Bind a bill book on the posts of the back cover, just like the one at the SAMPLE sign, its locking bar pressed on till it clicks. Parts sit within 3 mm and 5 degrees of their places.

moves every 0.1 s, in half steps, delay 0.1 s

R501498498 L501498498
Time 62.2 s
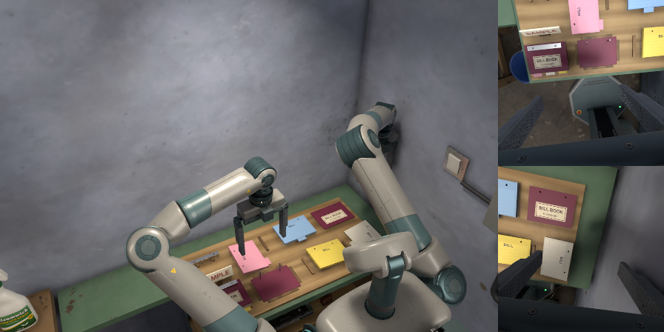C538 R605762564500600500588500547128e568674490 L499744470500600500588500547128e432691419

R491488508503500503500
R479472523507500510500
R457446542513498518500
R435420558519496526500e537474496
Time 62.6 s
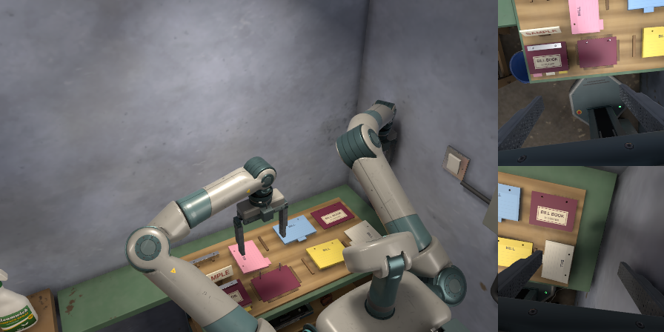C538 R603759567497600502588501547128e568674490 L498744470500600500588500547128e432691419

R419396566522494531500e541470493
R408380565524494534500e546468492
R404372558522490533500e542472491
R403368549522488533500e538474492
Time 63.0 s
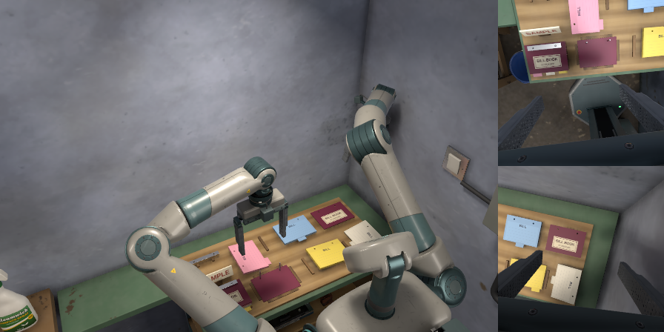C538 R590743577481597513586510550128e574669489 L499744470500600500588500547128e432691419

R400364536520486531500e518486495
R402362524519484528500e510492495
R399362510518482524500e508492494
R398362500517480521500e510492493
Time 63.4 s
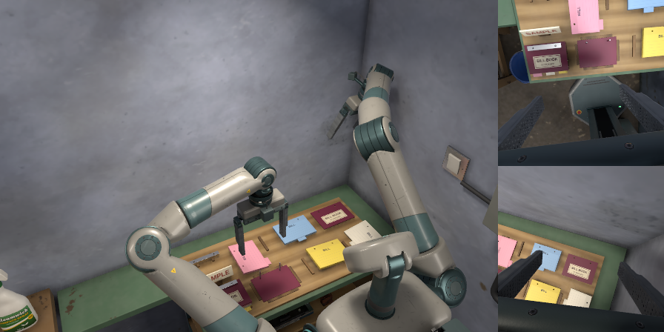C538 R574722584464591521579518558128e578666487 L499744470500600500588500547128e432691419

R398364487515478519500e499496496
R399366475514478517500
R398372462513476512500
R397378452512476510500
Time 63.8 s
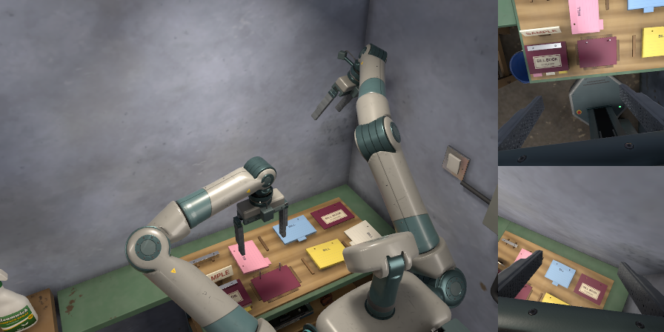C538 R557700582453585523570520568128e578664485 L499744470500600500588500547128e432691419

R399384440511474505500
R402390430510474503500
R402396422511474499500
R404406414511476497500
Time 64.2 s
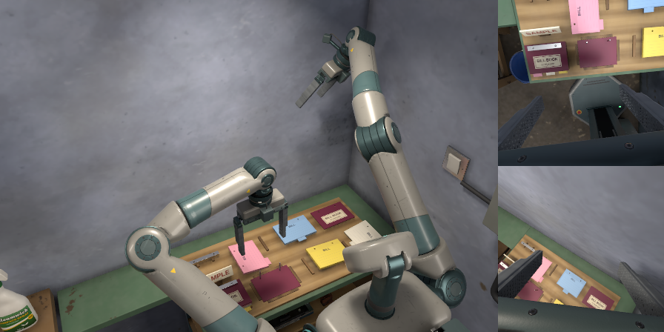C538 R541681573448583522559516579128e578663482 L498744470500600500588500547128e432691419

R405416404510476493500
R409424397511476491500
R418438401510478488500
R435452415509482490500
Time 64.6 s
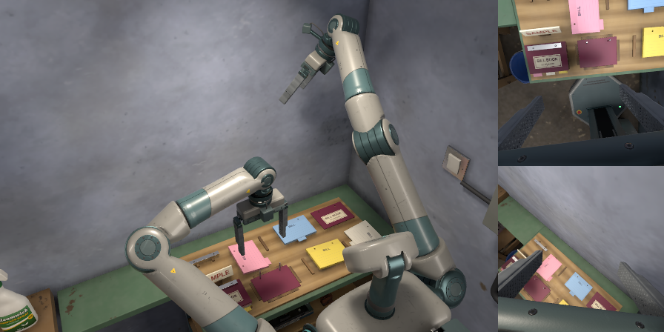C538 R525668558450584520549509587128e575662479 L498744469500600500588500547128e432691419

R459470440504488493500
R480484467
hold
hold
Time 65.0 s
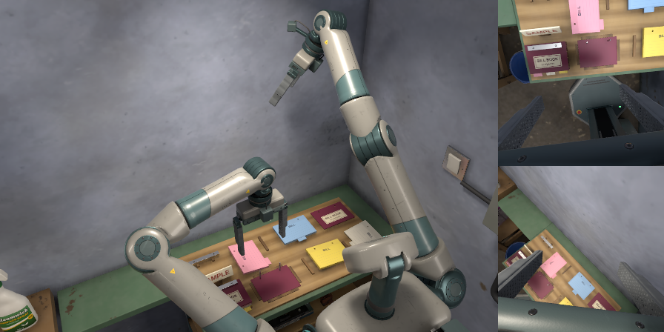C538 R517663549452586519544504590128e574663478 L498744469500600500588500547128e432691419

hold
R504500495
hold
hold
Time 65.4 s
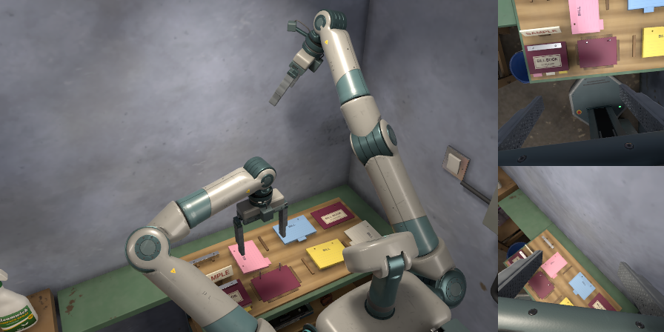C538 R517663549452586519543504590128e574663479 L498744470500600500588500547128e432691419

hold
B500500499
B499502492
B499506479
B498510464
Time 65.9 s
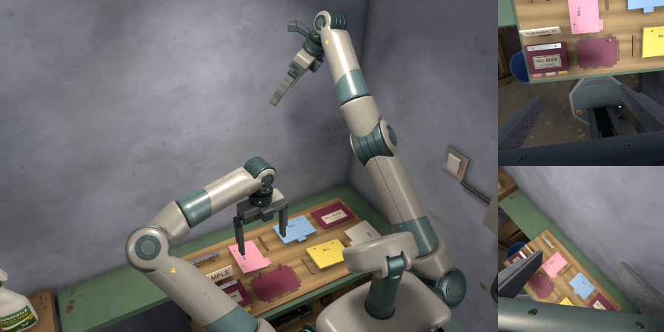C538 R518663549452586519544504590128e574663478 L499744470500600500589500546128e432691420

B497513451
B497516441
B497518432
B497520426
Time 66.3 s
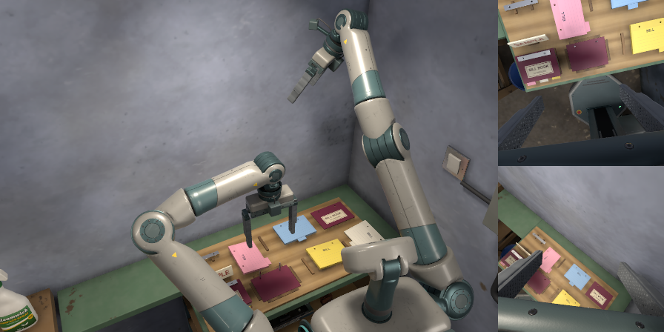C538 R536663552455586525556504583128e582663474 L506744476500600500594500534128e434691435

B496520424
B496520424
B497519428
L503498497 B497518434
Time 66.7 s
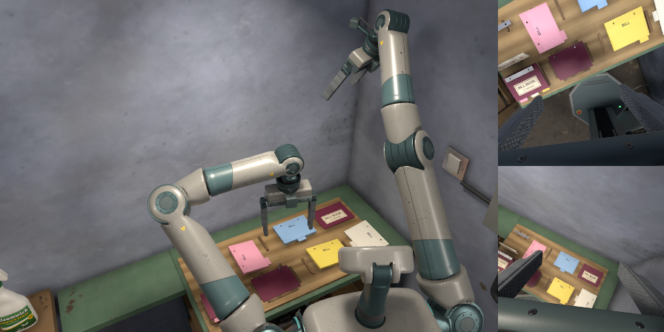C538 R566663551462586535572505569128e594663464 L520744483500600500599500512128e441691459

B497515443
B497512454
B498509468
B499505482
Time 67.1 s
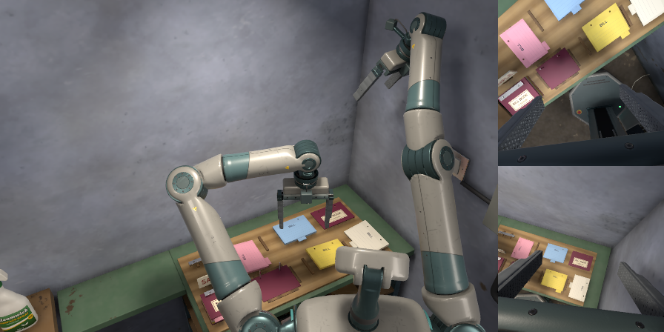C538 R589663545468586541583505556128e602663456 L532744486500600500600500495128e450691477

R501500496
hold
hold
hold
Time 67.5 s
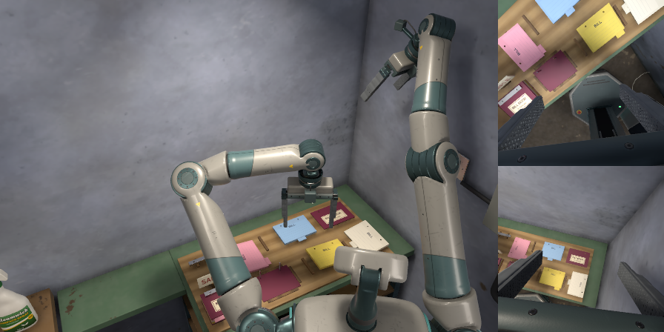C538 R593663544469586542585504553128e603663454 L534744487500600500600500492128e451691480

hold
L512520510500508500490
L522544525498518499500
L536574542496532501500
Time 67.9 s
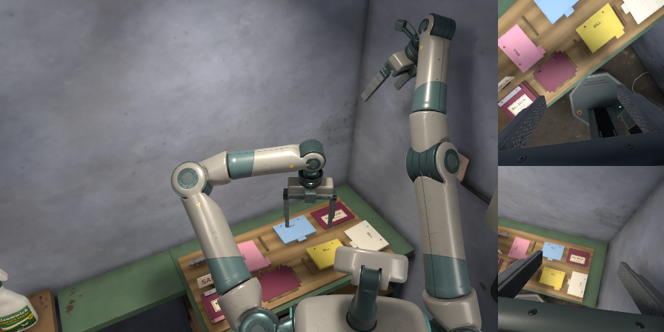C538 R593662544470586542585504553128e603663454 L535746488500600500600500490118e452691480

L545592553496546501500e545566561
L550602558495558503500e554576566
L551604561495566503500e557580562
L552606559495570503500e561586561
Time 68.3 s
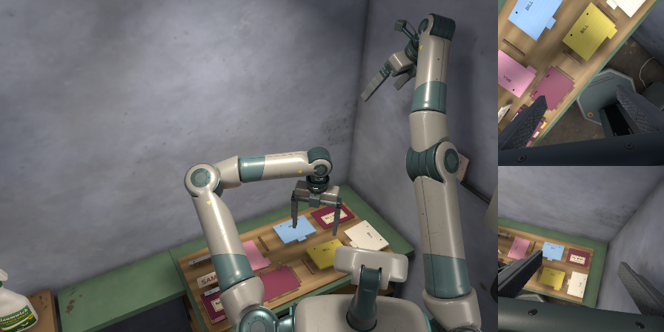C538 R593663544469586542585505553128e603663454 L542760496499600496594500465118e458701489

L549608560495572503500e565586556
L549608560497572503500e567586550
L549608562497572503500e568584545
L549604560497566503500e566580538
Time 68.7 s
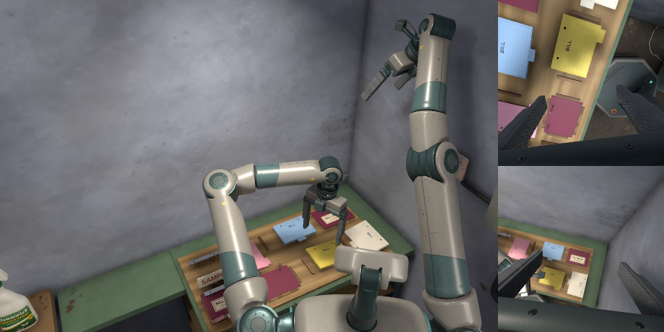C538 R593663544470586542585504553128e603662454 L550778506495600494572500431118e468714498

L545600559499558504500e566572531
L541588551499546504500
L533572543501534502500
L521548527
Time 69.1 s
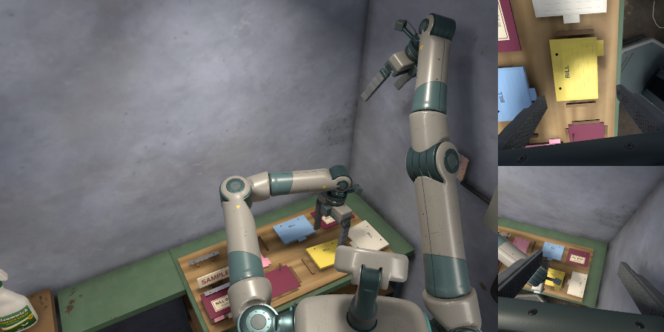C538 R593663544469586542585505553128e603663454 L557794516491599494547499412118e479726504

L511524513
hold
hold
hold
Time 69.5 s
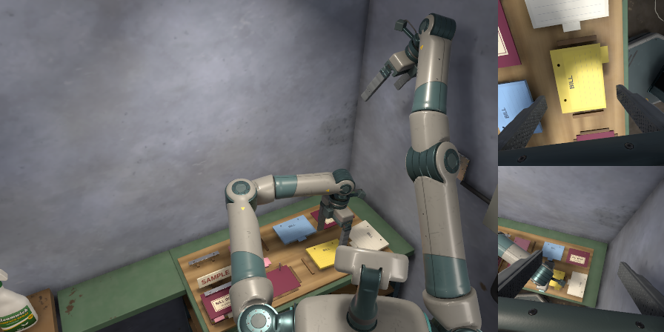C538 R593663544469586542585505553128e603662454 L559799519490599495542500409118e483730505

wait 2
L501496498
hold
L501494496500502500500
hold
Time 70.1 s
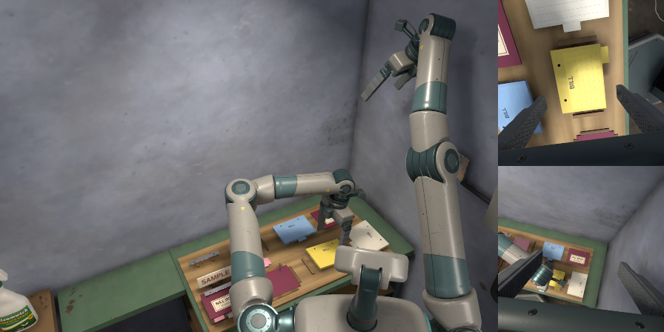C538 R593663544469586542585505553128e603662454 L560799519490599495542500409118e483730505

hold
L501498498
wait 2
L497526497
L494554498
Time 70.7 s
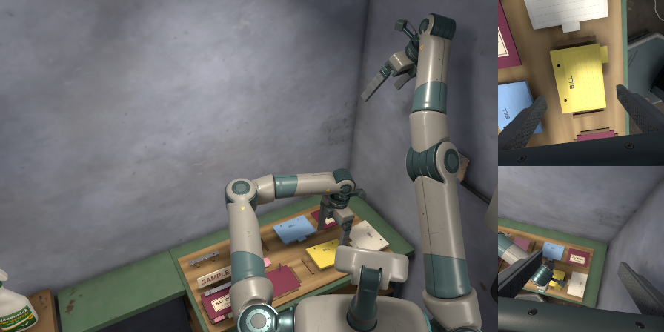C538 R593663544469586542585505553128e603662454 L560798518490599495541500409118e483730505

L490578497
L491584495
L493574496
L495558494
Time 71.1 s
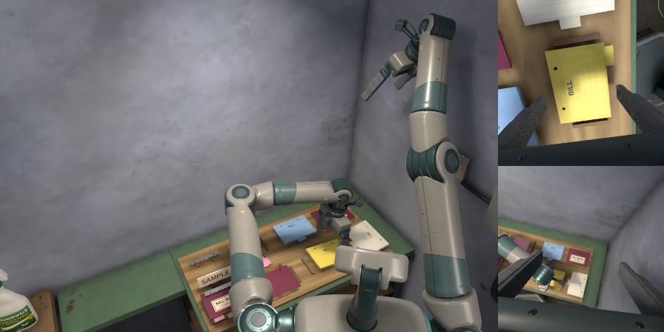C538 R593663544469586542585505553128e603663454 L558810518490599495541500409118e482736506

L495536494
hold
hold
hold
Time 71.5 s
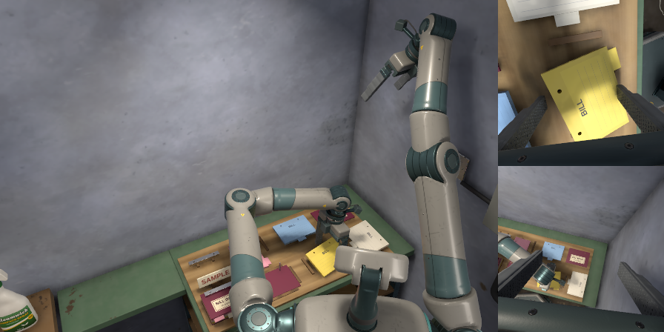C538 R593663544469586542585505553128e603662454 L558816518491599495541499409118e481741506

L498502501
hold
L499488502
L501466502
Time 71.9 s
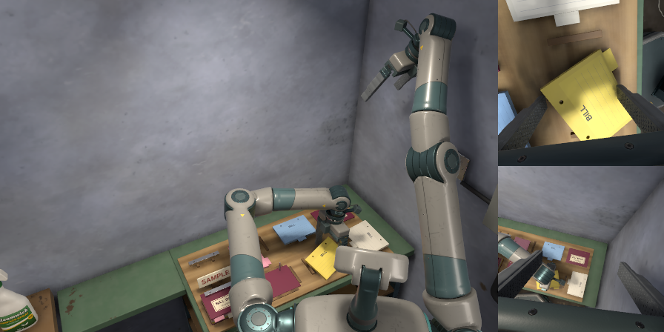C538 R593663544469586542585504553128e603663454 L558816518491599494541499409118e481741506

L504436499508494502500e509452496
L509412492516486503500
L509412477530472504500
L506432458543458508500
